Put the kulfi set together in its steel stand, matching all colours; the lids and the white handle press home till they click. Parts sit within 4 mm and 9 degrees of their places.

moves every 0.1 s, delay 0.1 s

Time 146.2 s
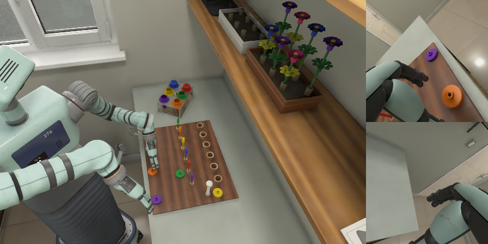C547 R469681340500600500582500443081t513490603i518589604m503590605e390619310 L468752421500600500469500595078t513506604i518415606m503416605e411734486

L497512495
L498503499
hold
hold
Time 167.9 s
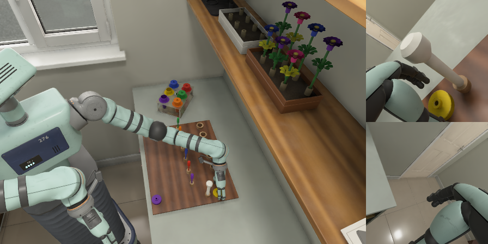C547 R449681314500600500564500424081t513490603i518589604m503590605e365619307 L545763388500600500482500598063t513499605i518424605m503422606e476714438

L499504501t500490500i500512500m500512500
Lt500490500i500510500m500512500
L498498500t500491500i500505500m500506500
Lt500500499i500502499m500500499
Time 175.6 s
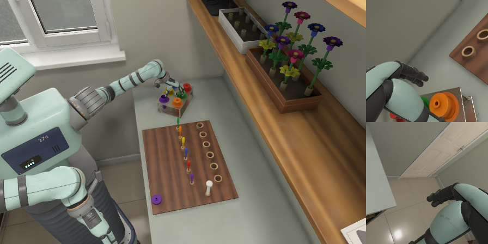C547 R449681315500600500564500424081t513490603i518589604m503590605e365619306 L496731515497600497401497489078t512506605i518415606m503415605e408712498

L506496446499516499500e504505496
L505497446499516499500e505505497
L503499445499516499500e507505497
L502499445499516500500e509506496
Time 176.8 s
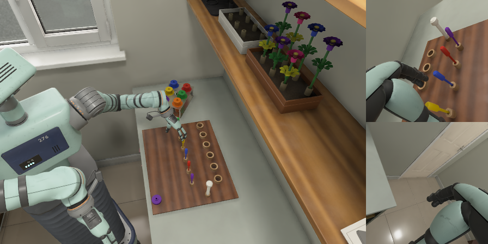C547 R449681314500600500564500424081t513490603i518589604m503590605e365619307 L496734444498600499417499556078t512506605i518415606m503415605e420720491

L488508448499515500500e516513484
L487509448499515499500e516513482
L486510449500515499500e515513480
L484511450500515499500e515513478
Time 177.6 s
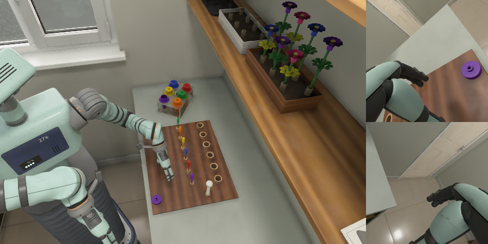C547 R449681314500600500564500424081t513490603i518589604m503590605e365619307 L483744400499600500450499586078t512506605i518415606m503415605e433732474

L481517456499513499500e502513472
L481521461499512499500e497513475
L486523474499508500500
L493521488
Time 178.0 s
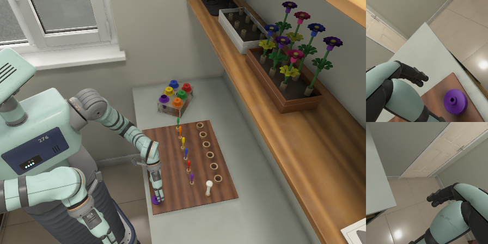C547 R449681314500600500564500424081t513490603i518589604m503590605e365619307 L476753382500600500467500594078t512506605i518415606m503415605e434737462

L497512497500501500500
L498503500
hold
hold
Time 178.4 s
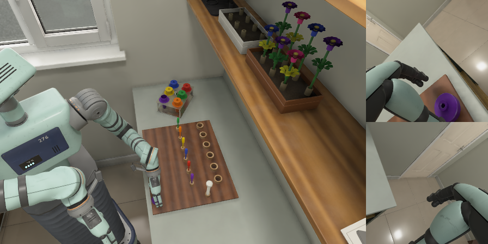C547 R449681315500600500564500424081t513490603i518589604m503590605e365619307 L475758380500600500468500595078t512506605i518415606m503415605e432739460

hold
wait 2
L498498501
hold
hold
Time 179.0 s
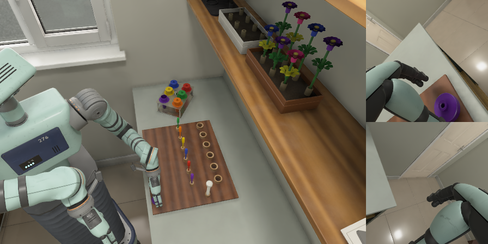C547 R449681314500600500564500424081t513490603i518589604m503590605e365619307 L475758380500600500468500595078t512506605i518415606m503415605e431739460

hold
L498510501t500495500i500505500m500505500
L498520502t500490500i500510500m500511500
L498518501t500489500i500511500m500511500
L498512501t500491500i500510500m500512500
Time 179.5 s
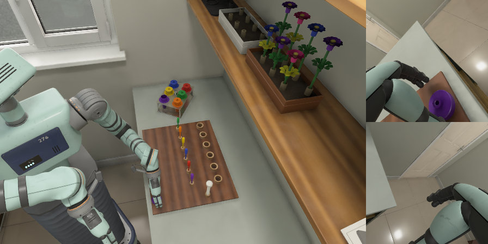C547 R449681314500600500564500424081t513490603i518589604m503590605e365619307 L474763381500600500468500595068t513501605i518421606m503420606e429739460

L499505500t500490500i500510500m500512500
L499501500t500490500i500510500m500512500
Lt500491500i500510500m500505500
Lt500499500i500506500
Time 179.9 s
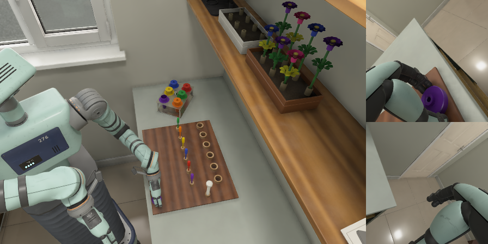C547 R449681314500600500564500424081t513490603i518589604m503590605e365619307 L474767381500600500468500595043t512489605i518433606m503435606e427739461

Li500502499m500502499
L499496500t501494499i500504499m500504499e498501497
L500485502t501487498i499507499m500505499
L503472505500498500500t501486498i499507499
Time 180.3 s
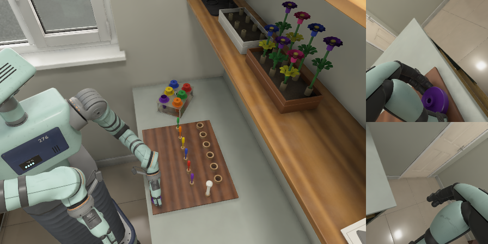C547 R449681314500600500564500424081t513490603i518589604m503590605e365619307 L474766381500600500468500595041t512490605i518437605m503436605e427740460

L509464513500495500500t501485498i499510499m500507499
L516461522500493500500i500510498
L521463529500491500500e518488516
L524467534500489500500e514487518
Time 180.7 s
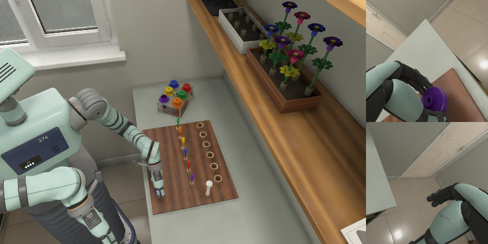C547 R449681314500600500565500424081t513490603i518589604m503590605e365619307 L479752386500600500462500593038t513488605i517437606m503437606e434736464

L524471538500487500500e511485522
L524473540500487500500e508484523
L523475541500486500500e505484522
L521476542501486499500e502484522
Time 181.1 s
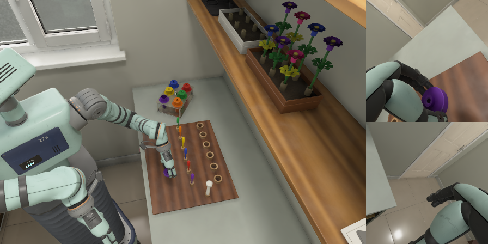C547 R449681314500600500565500424081t513490603i518589604m503590605e365619307 L490739403500600500446500584038t513488605i518438605m503437606e439730473

L519478544501486499500e500484522
L518478545500485500500e497484521
L516479547500484500500e495485519
L514480548501484500500e493486518
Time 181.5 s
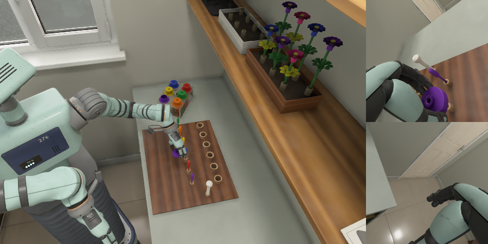C547 R449681314500600500565500424081t513490603i518589604m503590605e365619306 L500730422500600499429500570038t513488605i518438605m503437606e439723483

L511483549501484499500
L508484550501484499500
L505486552501483500500
L503488552501483500500e485493511
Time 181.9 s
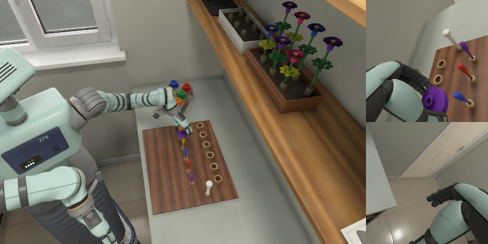C547 R449681314500600500565500424081t513490603i518589604m503590605e365619306 L506722443500600500414500551038t513488605i518438605m503437606e434716491

L499491553500483500500e483497508
L496493553500482500500t500486497e480497508
L493496553501482500500e479497507
L489498553501483500500e478499505
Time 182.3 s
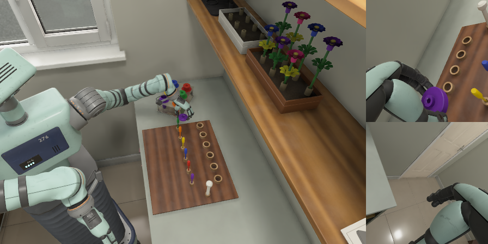C547 R449681314500600500565500424081t513490603i518589604m503590605e365619306 L507718467500600499404500527038t513489605i518438605m503437606e427714495

L486500552501483500500e477501503
L484502551501483500500e478502501
L481504550501484500500e477504499
L478507549501484500500e478504498
